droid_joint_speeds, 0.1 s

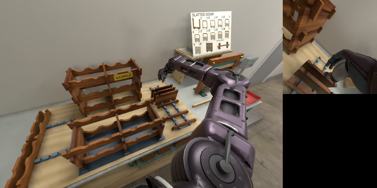R joints 95 86 -99 78 79 -51 15, 466 -567 1007, -2 -5 -100, 94 -34 0, 15, tips 12 26 104, 20 53 105, 5 53 105, -8 34 55, -18 32 50. Torso joints 691. Base. Head -42 42. Camera 113 -60 1419, 55 -49 -67, -66 -75 0

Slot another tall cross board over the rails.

[-0.39, -0.31, -0.07, -0.86, 0.84, 0.47, -0.78, 0.81, 0.000, 0.000, 0.000, 0.000, 0.000, 0.000, 0.000, 0.000, 0.000, 0.000, 0.000, 0.000, 0.000, 0.000, 0.000, 0.000, 0.000, 0.000, 0.00, 0.00, 0.00]
